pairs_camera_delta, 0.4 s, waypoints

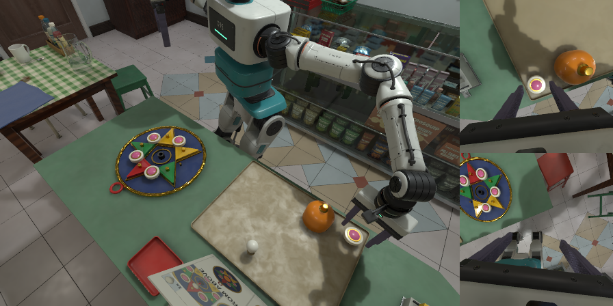R -263 -468 919, -1 64 77, -34 -72 60, 128. L 378 233 679, -1 64 77, -60 -62 51, 70. Base. Camera 731, 1 -64 -77

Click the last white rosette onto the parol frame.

R: position x=+0 y=+0 z=+0 | L: position x=-1 y=+15 z=+18 | base forward=+0 left=+0 turn_left=+0.0
